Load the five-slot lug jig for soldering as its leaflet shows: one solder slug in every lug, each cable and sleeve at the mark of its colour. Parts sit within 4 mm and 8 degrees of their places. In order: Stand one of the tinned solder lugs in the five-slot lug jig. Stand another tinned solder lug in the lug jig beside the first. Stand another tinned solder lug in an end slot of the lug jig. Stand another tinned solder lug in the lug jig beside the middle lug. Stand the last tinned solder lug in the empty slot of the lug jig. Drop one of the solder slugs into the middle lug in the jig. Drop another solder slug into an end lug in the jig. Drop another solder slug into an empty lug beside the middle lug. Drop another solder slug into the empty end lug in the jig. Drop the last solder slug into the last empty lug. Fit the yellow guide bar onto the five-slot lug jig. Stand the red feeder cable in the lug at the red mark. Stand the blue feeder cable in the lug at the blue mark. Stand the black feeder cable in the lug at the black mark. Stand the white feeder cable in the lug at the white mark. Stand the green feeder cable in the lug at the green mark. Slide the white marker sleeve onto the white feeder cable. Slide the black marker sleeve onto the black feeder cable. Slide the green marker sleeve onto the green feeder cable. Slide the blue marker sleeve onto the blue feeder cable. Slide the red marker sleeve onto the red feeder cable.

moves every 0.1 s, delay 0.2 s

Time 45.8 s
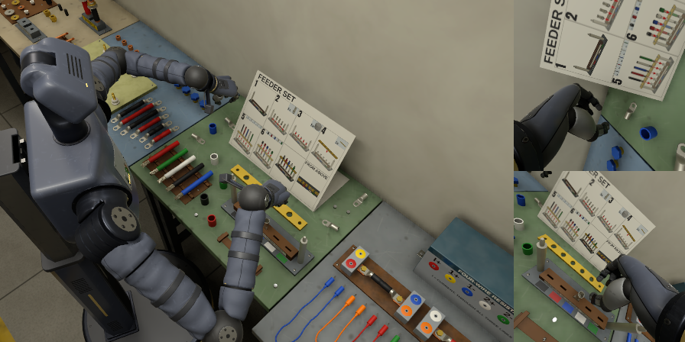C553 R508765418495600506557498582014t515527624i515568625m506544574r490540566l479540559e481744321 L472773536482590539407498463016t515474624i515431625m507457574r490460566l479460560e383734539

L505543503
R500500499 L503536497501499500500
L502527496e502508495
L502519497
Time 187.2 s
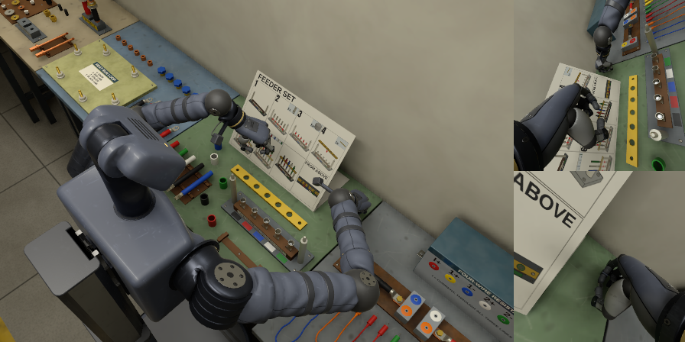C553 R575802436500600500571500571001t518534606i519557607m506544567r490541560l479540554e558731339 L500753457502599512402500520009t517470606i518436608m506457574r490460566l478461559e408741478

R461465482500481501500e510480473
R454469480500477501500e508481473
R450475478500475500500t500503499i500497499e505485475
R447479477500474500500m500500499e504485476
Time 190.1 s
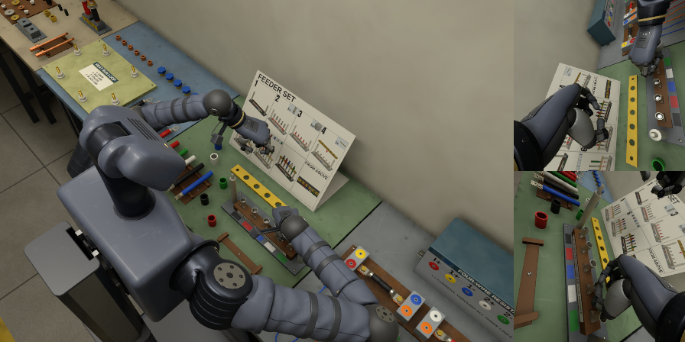C553 R517790410500600500485500599001t518534606i518557608m507544568r490541560l479540554e561726318 L500753457502599512402500520009t517470606i518436608m506457574r490460566l478461559e408741478

Rt500497501i500503500
Rt500496500i499504500
Ri499505500m500500502r500500502l500500501
Rm500499504l500499502
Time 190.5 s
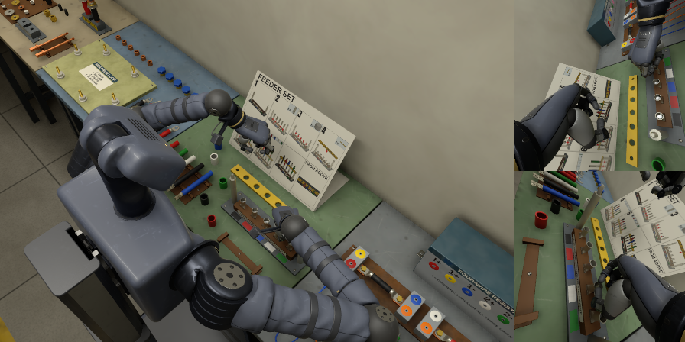C553 R517790410500600500485500599005t518532607i518560608m507544568r490541560l479540554e561726318 L500753457502599512402500520009t517470606i518436608m506457574r490460566l478461559e408741478

Rm500499505r500500502l501498503
R500496500r500500502l501499503
R500489500t500501500m500500502r500500502
R500482500r500500502
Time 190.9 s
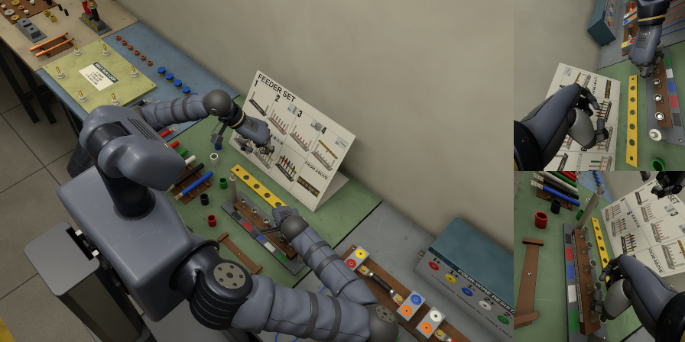C553 R517790410500600500485500599009t518529606i518564608m507543572r490541562l479539557e561726318 L500753457502599512402500520009t517470606i518436608m506457574r490460566l478461559e408741478

R500477500m500501501r500500502l500500501
R500477500l500500501
R500481499r500499501
R499488500r500499501
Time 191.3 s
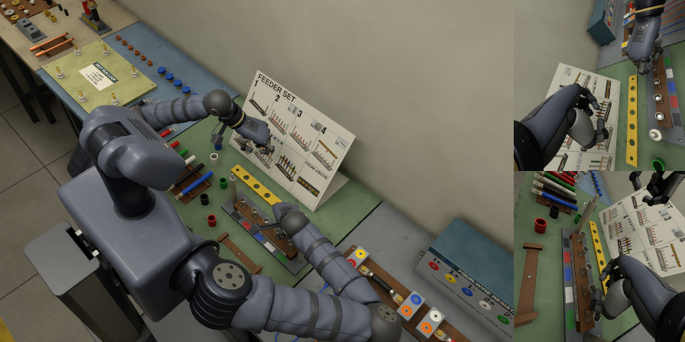C553 R517781410500600500485500599009t518530606i518564608m507544574r490541565l479539559e562722318 L500753457502599512402500520009t517470606i518436608m506457574r490460566l478461559e408741478

R500495500
hold
hold
hold
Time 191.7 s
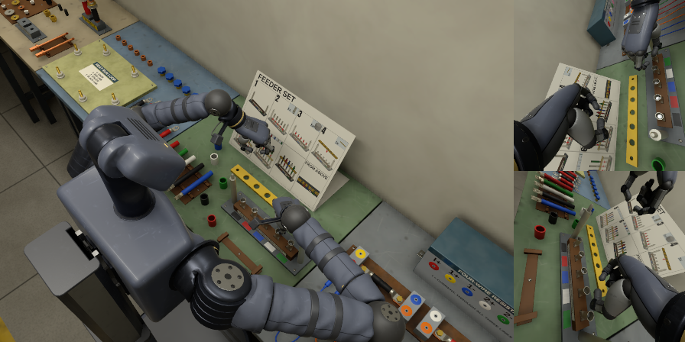C553 R517778410500600500485500599009t518530606i518564608m507544574r490540566l479539559e563720318 L500753457502599512402500520009t517470606i518436608m506457574r490460566l478461559e408741478

Rt500499501i500501502m500500501
Rt500493509i499509511m499501510
Rt501480517i501524517m498509532
Rt501467516i504535513m499537547
Rt500469508i504528504m500559538
Rt497477500i505513499m502545518
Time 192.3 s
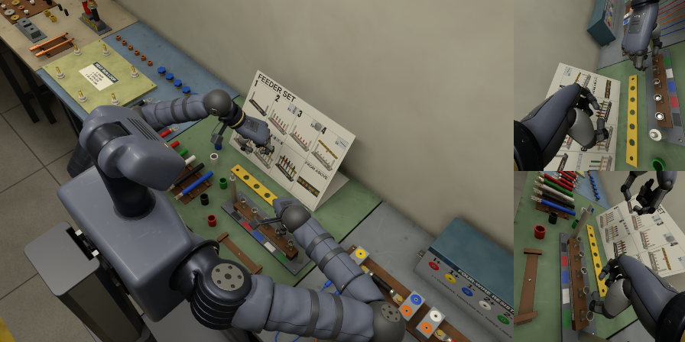C553 R517778410500600500485500599046t519511623i518589626m505554608r490540566l479539559e563720318 L500753457502599512402500520009t517470606i518436608m506457574r490460566l478461559e408741478

Ri504506499m501527502
Ri503504499m501511499
hold
hold
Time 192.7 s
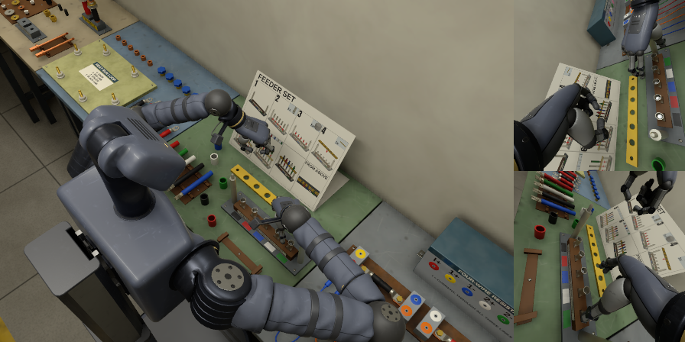C553 R517778410500600500485500599096t516489623i523604625m506601625r490540566l479539559e563720318 L500753457502599512402500520009t517470606i518436608m506457574r490460566l478461559e408741478

Rt499500500
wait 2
R499499508500504500500t500508501i500488501m500491500 L495495505
R497498517500509500500t500511501i500484501m500487500 L489490511
R494498528500514500500t500512501i500486501m500487501 L483485518
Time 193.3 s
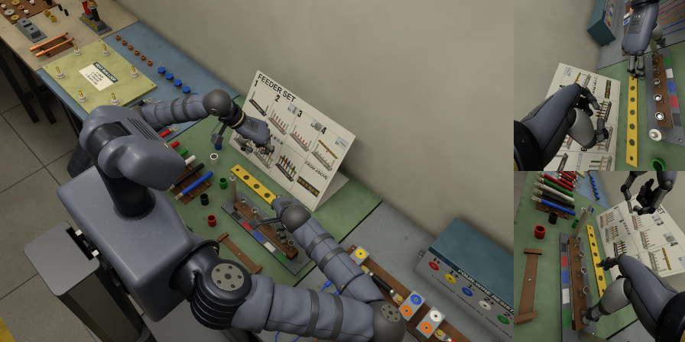C553 R517778410500600500485500599096t515488623i524605624m507606625r490540566l479539559e563721319 L500752457502599512402500520009t517470606i518436608m506457574r490460566l478461559e407740479

R493497535500518500500t500512500i500488500m500487500 L479482522
R492498540500523500500t500512500i500489500m500488500e492515551 L478481523
R492499543500527500500t500512500i500496500m500490500e486515557 L480482521
R492501544500529500500t500505500i500497500m500495500e480516559 L485486516
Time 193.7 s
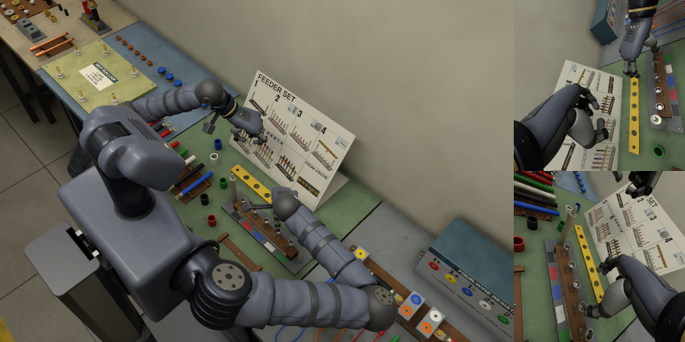C553 R514777425500600500513500599064t515506624i524584625m506586625r490540566l479539559e560727336 L491745466502599512402500520009t517470606i518436608m506457574r490460566l478461559e399735481

R492504544501530499500t500504500e474517558 L489490511
R493510542501529499500i500496500m500498500r500500499e470517554 L494495506
R493516538500526500500i500499500m500499500r500501500e468516546
R495523527500521500500t500503500i500498500m500498500r500500499e472516532
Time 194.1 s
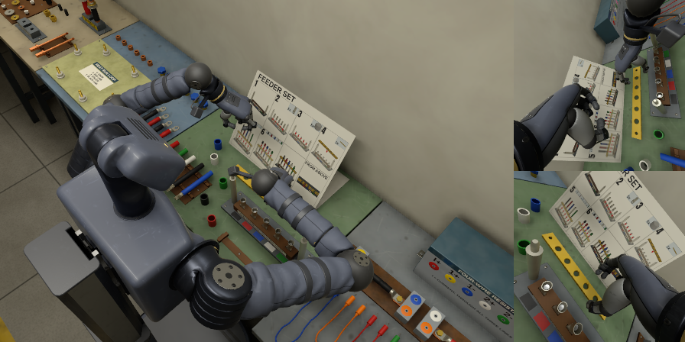C553 R511778442500600500550500587054t515512624i524581625m506581625r490540566l479539559e550734361 L486740471502599512402500520009t517470606i518436608m506457574r490460566l478461559e394732482

R497528516500515499500t500501500i500501500m500501500r500500501e478515518
R499526506500508499500e486513507
R500519501t500499500i500501500m500501500e494508500
R500510499501500500500
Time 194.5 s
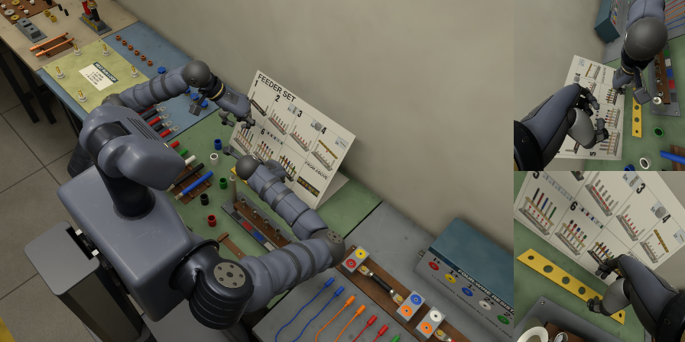C553 R509788452500600499572500570051t515514624i524580625m506580625r490540566l479539559e540740370 L486740472502599512402500520009t517470606i518436608m506457574r490460566l478461559e394732482

hold
R500500500
hold
R500501500
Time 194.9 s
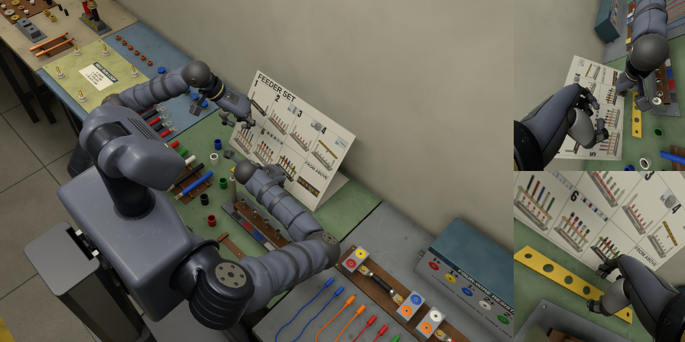C553 R509792452500600500572500569052t515513624i524580625m506581625r490540566l479539559e540741369 L486740472502599512402500520009t517470606i518436608m506456574r490460566l478461559e394732482

R500506500
R499512500
R499515500
R500517501
R500517500499500500500
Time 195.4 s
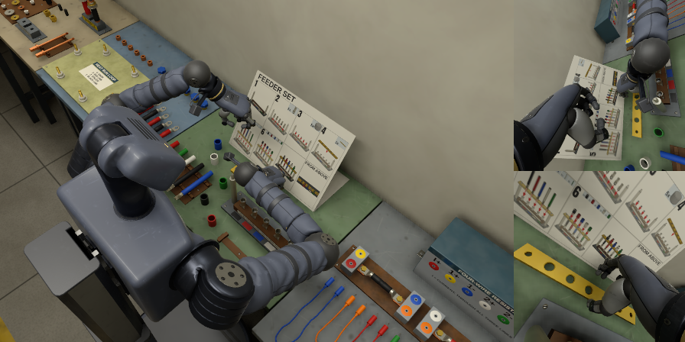C553 R509796453500600500572500569052t515513624i524580625m506581625r490540566l479539559e539743369 L486740472502599512402500520009t517470606i518436608m506457574r490460566l478461559e394732482

R500514500
R500510500
R500507500
R500504499
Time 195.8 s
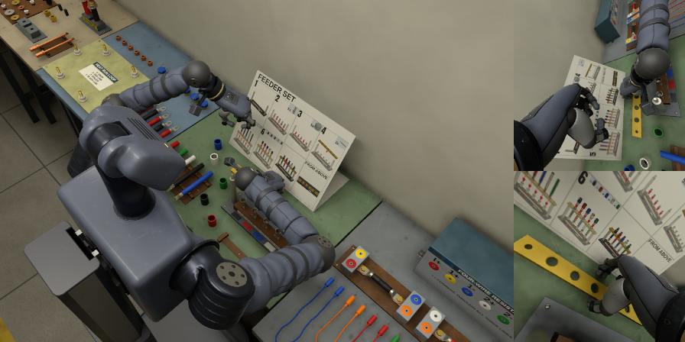C553 R509802453500600499572500569052t515513624i524580625m506581625r490540566l479539559e537746369 L486740472502599512402500520009t517470606i518436608m506456574r490460566l478461559e394732482

hold
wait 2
Rt500505500i500495500m500495500
hold
Ri500495500m500495500
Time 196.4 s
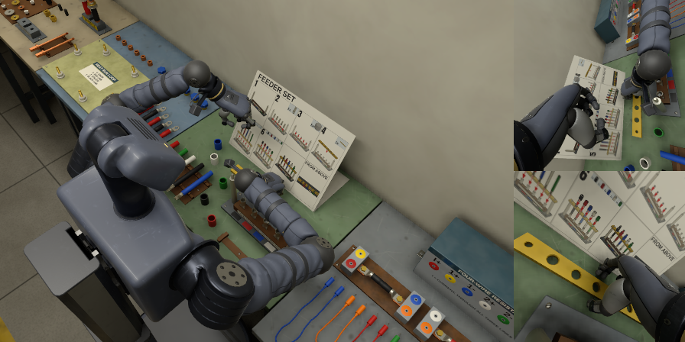C553 R509803453500600500572500569051t515514624i524580625m506580625r490540566l479539559e537746369 L486740472502599512402500520009t517470606i518436608m506457574r490460566l478461559e394732482

Rt500504500i500495500m500495500
Rt500504500i500495500m500495500
Rt500504500i500494500m500495500
R500501500t500504500i500494500m500495500
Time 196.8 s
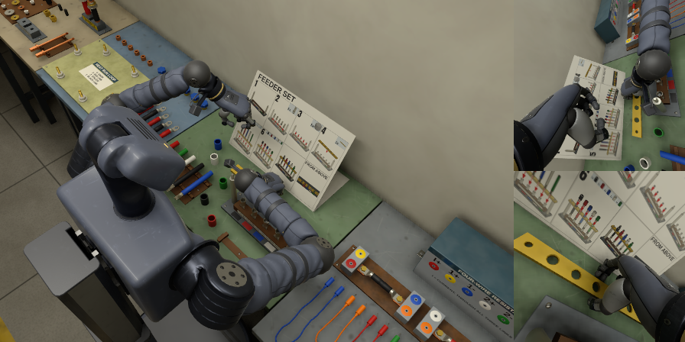C553 R509803453500600500572500569042t515518624i524576626m506574625r490540566l479539559e537746368 L486740472502599512402500520009t517470606i518436608m506457574r490460566l478461559e394732482

Rt500505500i500494500m500495500
R500501500t500505500i500494500m500500499
Rt499500500i500493500m500501500
Rt500502499i499498499m500498499
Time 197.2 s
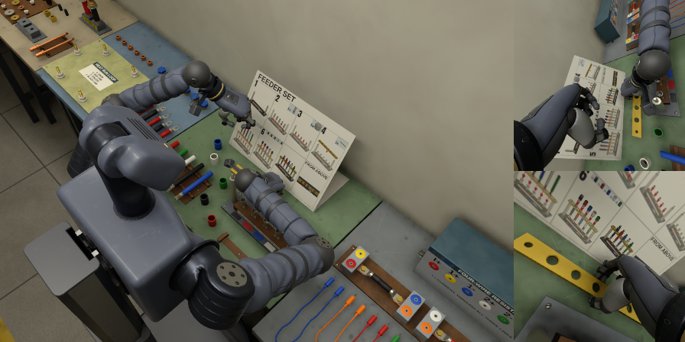C553 R509803453500600500572500569033t515521625i524570626m506569626r490540566l479539559e537746369 L486740472502599512402500520009t517470606i518436608m506457574r490460566l478461559e394732482

Rt501516496i499492497m500492498r500500498l500500499
Rt503530491i498486495m499486495r500500497l501500498
Rt504538486i498481494m499483493l501501497
R500496500r500500497
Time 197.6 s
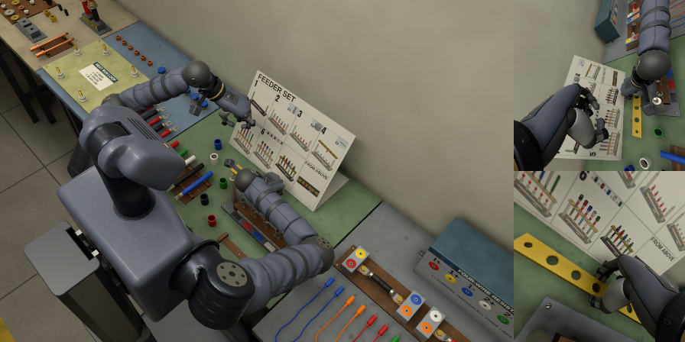C553 R509803453500600499572500569029t515523624i524567625m506567625r490540564l479539558e537746369 L486740472502599512402500520009t517470606i518436608m506457574r490460566l478461559e394732482

R501488500r500500497l501500497e505493502
R500475500i498483495m499483493r500500497l500500498e508488503
R499465498r500500497l500500498e509486503
R496455494t503532488i498485495m498485494r500500497l500500498e509484503
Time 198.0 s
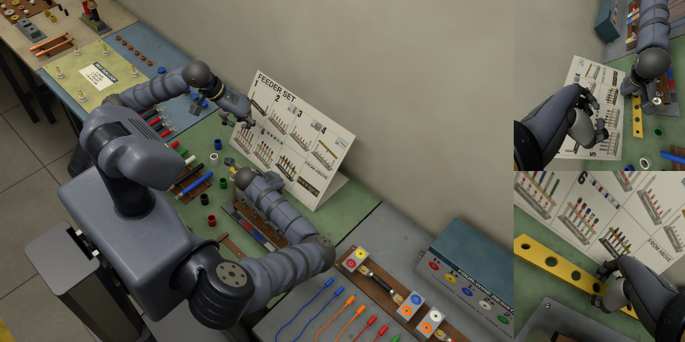C553 R509798452500600499572500569028t515524624i524567625m507567625r490540561l479539555e538744369 L486740472502599512402500520009t517470606i518436608m506457574r490460566l478461559e394732482

R492448487t504536486i498483494m498483493l500501498e510482502
R489445481r500501497l500501498e510482502
R487446476500500500500e509483503
R486449474l500501499e510477505
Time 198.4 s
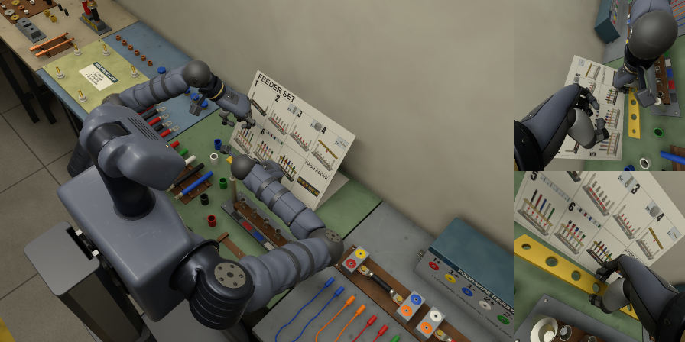C553 R505774446500600500572500569028t515524624i524567625m507567625r490541558l478540552e542736370 L486740472502599511402500520009t517470606i518436608m506457574r490460566l478461559e394732482

R486454473e513463507
R486456470r500502499l500501499e516450507
R486456466e515440506
R490458461e515434499
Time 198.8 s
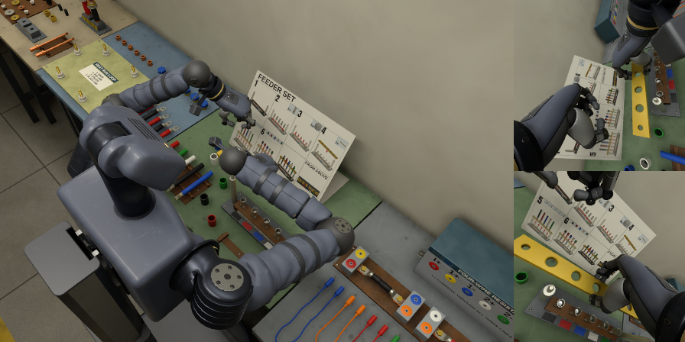C553 R500757436500600501572500569028t515524624i524567625m507567625r490541557l478541551e548722373 L486740472502599511402500520009t517470606i518436608m506457574r490460566l478461559e394732482

R497462456e516432487 Le499500500
R509482462e516441475
R522511480e517470469
R526531495e515501473
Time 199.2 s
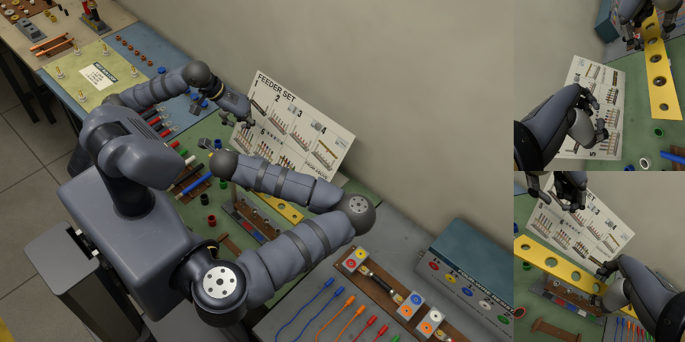C553 R500744418501600501572499569028t515524624i524567625m507567625r490543556l478542551e554695368 L486740471502599512402500520009t517470606i518436608m506456574r490460566l478461559e394732482

R519535502e507516486
R509530503500500500500e504517494
R502522502e501515498
R500512500e500507500
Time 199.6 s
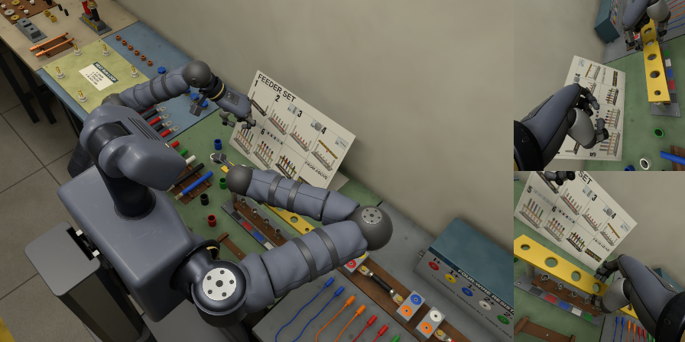C553 R507758419500600500572500569028t515524624i524567625m507567625r490543556l478542551e558699360 L486740472502599512402500520009t517470606i518436608m506456574r490460566l478461559e394732482

R500505499 Le498498501
hold
hold
hold
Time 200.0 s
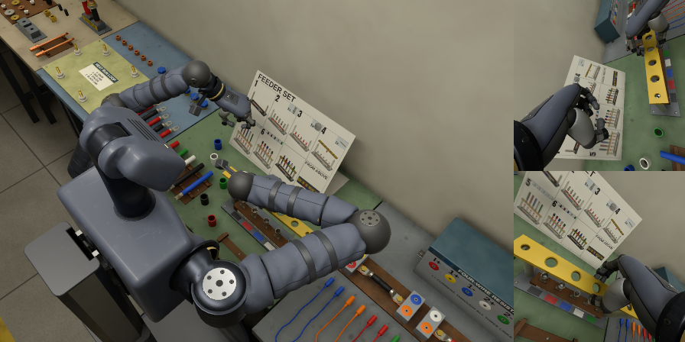C553 R508760419500600500572500569028t515524624i524567625m507567625r490543556l478542551e558700360 L486740472502599512402500520009t517470606i518436608m506457574r490460566l478461559e394731483

hold
R499501501499502500500
R499502502498504500500
R499503501498504500500
R499504501
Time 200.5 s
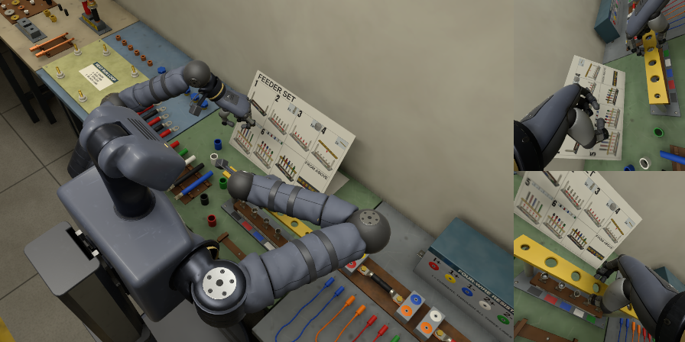C553 R507761419500600499574501568028t515524624i524567625m507567625r490543556l478542551e558701362 L486740471502599512402500520009t517470606i518436608m506456574r490460566l478461559e394731483

R500505500
R500505500
R500506500
R500507500
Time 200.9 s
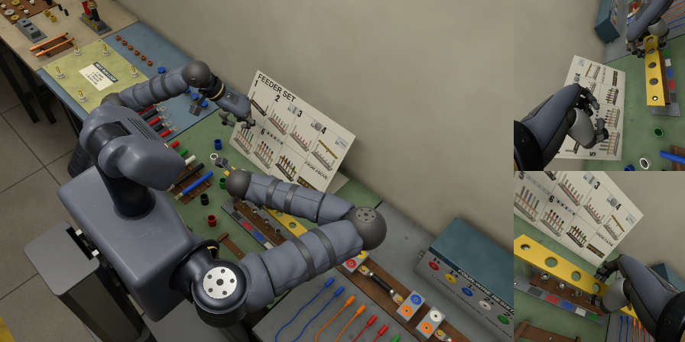C553 R507763419500600498575501566028t515524624i524567625m507567625r490543556l478542551e557702363 L486740472502599512402500520009t517470606i518436608m506457574r490460566l478461559e394731483

R500507500
R500506500
R500504500
R500503499
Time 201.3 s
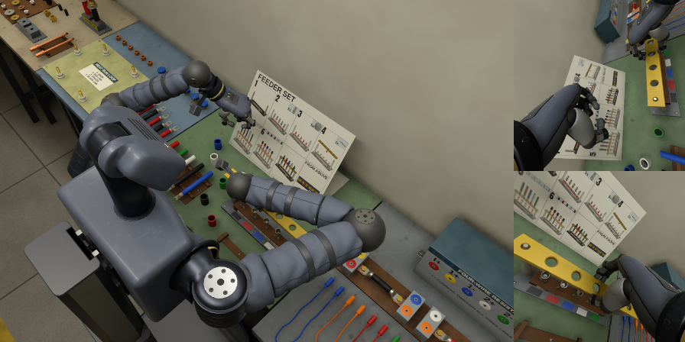C553 R507766419500600498575501566028t515524624i524566625m507567625r490543556l478542551e557704363 L486740472502599512402500520009t517470606i518436608m506457574r490460566l478461559e394731483

hold
hold
hold
hold
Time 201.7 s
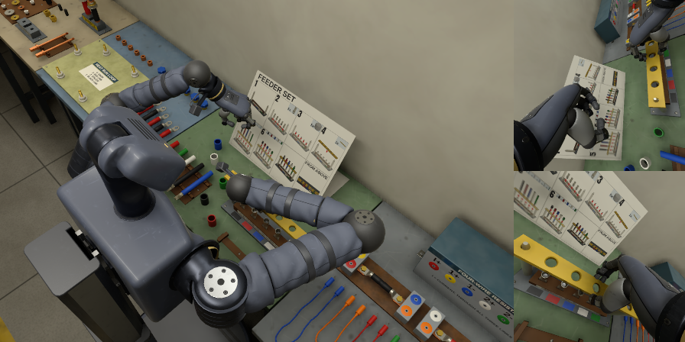C553 R507767419500600498575501566028t515524624i524566625m507567625r490543556l478542551e557705363 L486740472502599512402500520009t517470606i518436608m506457574r490460566l478461559e394731483

Lt501503504i499496506m499500504
Ri498484495m499482493 Lt501513514i499484514m499495522
Lt502528518i501470516m498472543
Lt499532513i504469510m499449544
Lt499527504i505479503m500449527
Lt497514499i505492500m503463508
